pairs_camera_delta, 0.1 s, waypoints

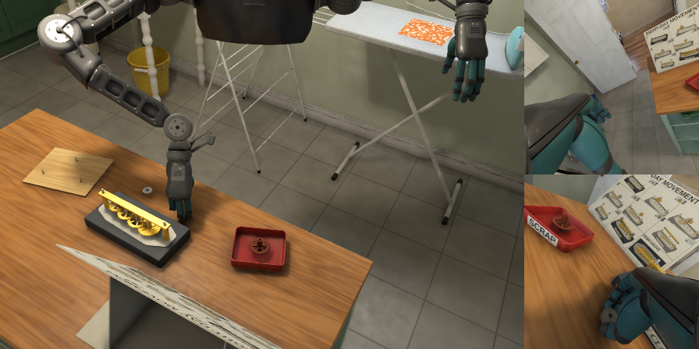R -201 94 1197, -3 74 68, 2 68 -74, 19, tips 15 30 124, 24 64 126, 6 64 125, -10 40 64. L 434 -211 1026, -3 73 68, 3 -68 73, 96, tips 15 12 123, 21 -106 124, 4 -106 125, -13 -107 122. Base. Camera 906, 3 -73 -68

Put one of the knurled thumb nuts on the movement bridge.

R: position x=+2 y=-25 z=-24 rotation rx=-0.1 ry=+0.1 rz=+0.0 grip=-16 thumb thumb_x=+2 thumb_y=+17 thumb_z=-5 index index_x=-2 index_y=-10 index_z=-3 middle middle_x=+0 middle_y=-9 middle_z=-3 ring ring_x=+0 ring_y=+0 ring_z=-6 | L: position x=+0 y=+1 z=+0 | base forward=+0 left=-1 turn_left=+0.0
